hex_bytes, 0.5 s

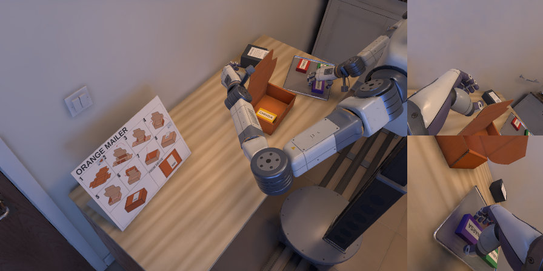R 577 1075 1172, 11 93 36, -96 0 30, 70, tips 15 4 124, 21 89 125, 4 90 125, -13 90 121, -27 91 109. L 147 792 949, 55 39 74, 76 13 -64, 29, tips 15 -25 125, 21 -69 125, 4 -69 125, -13 -70 122, -27 -72 109. Base. Camera 1103, 0 78 62, 100 0 0

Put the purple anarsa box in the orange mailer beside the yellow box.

8217FB8568008008009608018548008007A180080079C8008007998007FB7E97FE800800800800800800B27800800800800800800800800800800800800800800800800800800
